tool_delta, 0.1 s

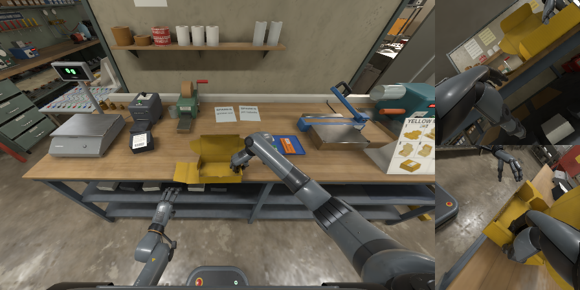R 121 643 446, 15 99 6, -99 15 -8, 4, tips 16 40 121, 25 60 122, 6 60 121, -14 59 120. L -216 724 309, 11 66 74, -10 75 -66, 96, tips 17 13 122, 29 -106 123, 6 -107 125, -18 -107 121. Base. Head 0 46. Camera 1536, 0 71 70, 100 0 0

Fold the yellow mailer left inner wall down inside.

R502499519501502499497t506532482i498482493m500497500r500498499 L498498533504497498500t500501500i500500500m500501500r500500500 B500500500
